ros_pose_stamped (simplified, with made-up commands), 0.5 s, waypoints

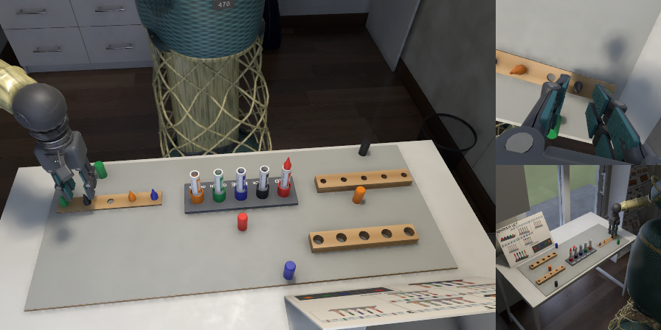R 548 -441 77, 1 0 -100, -20 -98 -1, 35. Camera 1170 -268 781, -61 22 -76, 32 95 2
pose: {position: {x: 0.5482, y: -0.4410, z: 0.0769}, orientation: {x: -0.995, y: 0.102, z: -0.005, w: 0.003}}
gripper: {position: 0.0354}

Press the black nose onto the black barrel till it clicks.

pose: {position: {x: 0.5471, y: -0.4406, z: 0.0348}, orientation: {x: -0.995, y: 0.102, z: -0.005, w: 0.002}}
